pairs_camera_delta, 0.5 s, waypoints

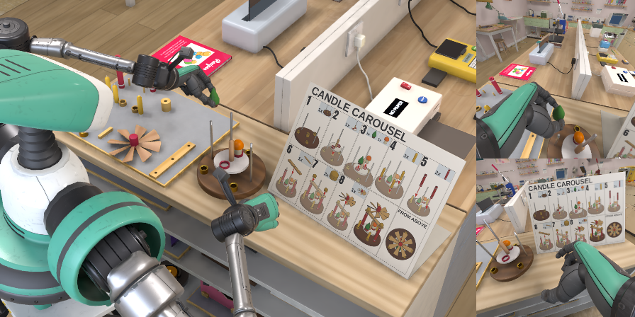R 26 111 1585, -27 13 95, 91 -29 30, 51, tips 15 1 124, 15 92 126, 6 44 74, -10 40 66, -21 39 60. L -64 -152 1758, 64 62 46, -10 65 -75, 13, tips 15 -26 124, 15 -64 126, 6 -45 63, -10 -42 56, -22 -42 51. Base. Camera 1277, -1 -74 -68

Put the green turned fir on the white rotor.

R: position x=+0 y=+0 z=+0 grip=-1 thumb thumb_x=+0 thumb_y=+0 thumb_z=+0 index index_x=+0 index_y=+0 index_z=+0 middle middle_x=+0 middle_y=+0 middle_z=+0 ring ring_x=+0 ring_y=-1 ring_z=+0 little little_x=+1 little_y=+0 little_z=+0 | L: position x=+23 y=+114 z=-19 rotation rx=-1.1 ry=-11.7 rz=-10.1 grip=-13 thumb thumb_x=+1 thumb_y=-15 thumb_z=-4 index index_x=+2 index_y=+14 index_z=-4 middle middle_x=+0 middle_y=+0 middle_z=+0 ring ring_x=+0 ring_y=+0 ring_z=+0 little little_x=+1 little_y=+1 little_z=+0 | base forward=+0 left=+0 turn_left=+0.0
